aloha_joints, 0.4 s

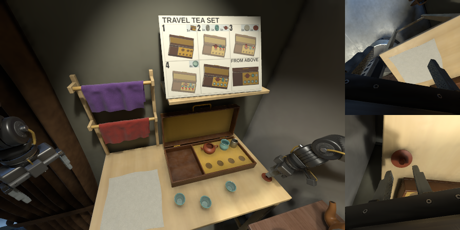R joints 96 92 -124 99 -46 1 -108, 369 -606 55, 27 12 -96, -41 91 0, 40. L joints 127 44 -126 123 -69 17 -147, 448 317 261, 0 0 -100, 75 -66 0, 110. Torso joints 789. Base. Head -14 35. Camera 136 -21 682, 79 -20 -58, -25 -97 0
[2.220, 0.759, -2.203, 2.146, -1.198, 0.295, -2.567, 1.00, 1.673, 1.605, -2.163, 1.728, -0.801, 0.020, -1.891, 0.36, 0.789, 0.000, 0.000, 0.000, -0.249, 0.619]

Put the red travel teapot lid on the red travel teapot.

[2.221, 0.759, -2.203, 2.147, -1.198, 0.295, -2.566, 1.00, 1.645, 1.626, -2.193, 1.736, -0.691, 0.024, -1.894, 0.28, 0.789, 0.000, 0.000, 0.000, -0.248, 0.618]
